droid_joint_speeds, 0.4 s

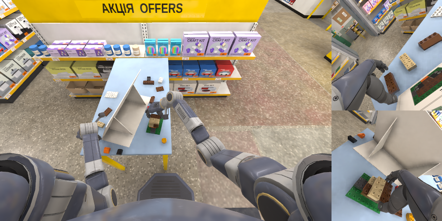R joints -13 35 -16 54 41 -67 -61, 513 71 830, 1 0 -100, 18 98 0, 61, tips 14 9 124, 24 85 125, 6 85 125, -10 43 56, -22 42 51. L joints 84 4 -58 88 -24 -64 49, 395 455 799, 1 1 -100, -37 -93 -1, 78, tips 15 0 125, 24 -94 125, 7 -93 125, -10 -40 66, -21 -39 60. Torso joints 664. Base. Head 0 56. Camera 104 2 1513, 56 0 -83, 0 -100 0

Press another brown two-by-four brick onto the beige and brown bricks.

[0.00, 0.02, 0.00, 0.04, -0.01, -0.05, 0.05, 0.17, 0.001, -0.022, 0.000, 0.000, 0.019, 0.000, 0.000, 0.019, 0.000, 0.000, -0.005, 0.011, -0.002, -0.003, 0.004, -0.04, 0.03, 0.01, -0.15, -0.02, 0.08, 0.12, 0.29, 0.000, -0.012, -0.002, 0.000, 0.019, 0.000, 0.000, 0.013, 0.000, 0.000, 0.000, 0.000, 0.000, 0.000, 0.000, 0.001, 0.000, 0.000, 0.000, 0.00, 0.00]
